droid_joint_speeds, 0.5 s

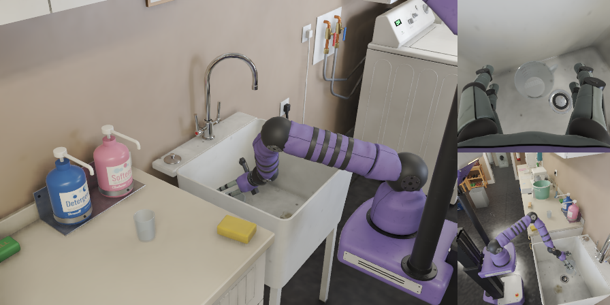R joints -32 71 -39 107 -10 -31 147, 679 -46 738, 69 -21 -69, -29 -96 0, 126, tips 19 -74 147, 18 74 147, -18 74 147, -18 -74 147. Torso joints 531. Camera -198 1158 1793, 52 -68 -51, -80 -60 0

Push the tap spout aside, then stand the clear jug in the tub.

[-0.14, -0.60, -0.11, 0.38, -0.22, 0.16, -0.08, 0.00, 0.000, 0.000, 0.000, 0.000, 0.000, 0.000, 0.000, 0.000, 0.000, 0.000, 0.000, 0.000, 0.001]
